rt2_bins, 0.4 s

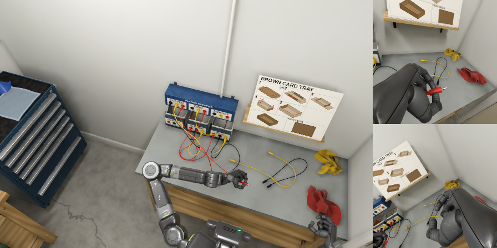R 425 -262 370, 31 85 -42, 94 -35 -1, 9, tips 17 29 106, 18 64 108, 6 43 74, -10 40 66, -22 39 59. L 470 66 240, 9 -76 -64, -99 -12 0, 1, tips 18 -35 106, 19 -57 108, 7 -45 63, -10 -43 55, -22 -42 51. Base. Camera -195 -20 1602, 49 34 -81, 56 -83 -1

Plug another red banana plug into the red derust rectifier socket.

0 128 128 128 128 128 128 230 128 128 128 128 128 128 128 128 128 128 128 128 128 128 128 128 126 131 127 128 128 254 128 128 128 128 128 128 128 128 128 128 128 128 128 128 128 128 128 128
